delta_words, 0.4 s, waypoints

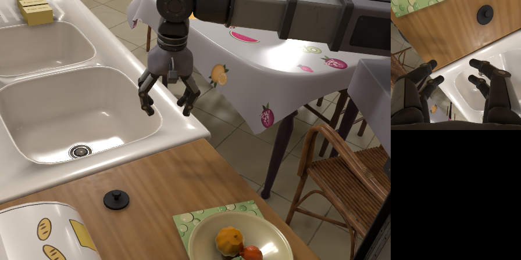R 5 586 824, 0 100 1, -99 0 -11, 61, tips 18 -43 147, 18 34 147, -18 34 147, -18 -34 147. Camera 1637, 7 62 78, 99 -12 0

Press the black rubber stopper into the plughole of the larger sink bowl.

R left 55 near 81 tipaway 0 close 26t500518500i500491500m500491500r500509500
